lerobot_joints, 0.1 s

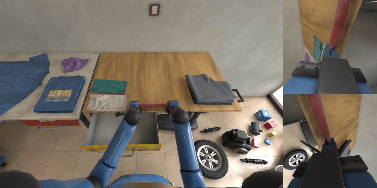R joints -6 -6 118 -5 -64 -83, 554 -181 898, 75 0 -66, 66 0 75, 7. L joints -30 1 111 -23 -69 -61, 552 41 898, 75 -1 -66, -66 0 -75, 6. Torso joints 657. Base. Head 0 52. Camera 106 0 1576, 62 0 -78, 0 -100 0
{"right_j1.pos": -6.4, "right_j2.pos": -5.8, "right_j3.pos": 118.4, "right_j4.pos": -5.5, "right_j5.pos": -63.9, "right_j6.pos": -83.3, "right_grip.pos": 7, "left_j1.pos": -29.7, "left_j2.pos": 0.8, "left_j3.pos": 111.4, "left_j4.pos": -23.1, "left_j5.pos": -68.8, "left_j6.pos": -60.8, "left_grip.pos": 7, "t1.pos": 657.1, "forward.pos": 0.0, "left.pos": 0.0, "turn_left.pos": 0.0, "pan.pos": -0.1, "tilt.pos": 51.7}

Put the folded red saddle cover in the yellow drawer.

{"right_j1.pos": -7.5, "right_j2.pos": -3.5, "right_j3.pos": 120.4, "right_j4.pos": -5.8, "right_j5.pos": -71.3, "right_j6.pos": -82.9, "right_grip.pos": 6, "left_j1.pos": -28.5, "left_j2.pos": 2.4, "left_j3.pos": 113.9, "left_j4.pos": -20.4, "left_j5.pos": -75.0, "left_j6.pos": -63.7, "left_grip.pos": 6, "t1.pos": 657.1, "forward.pos": -0.1, "left.pos": -0.1, "turn_left.pos": 0.0, "pan.pos": -0.2, "tilt.pos": 51.7}
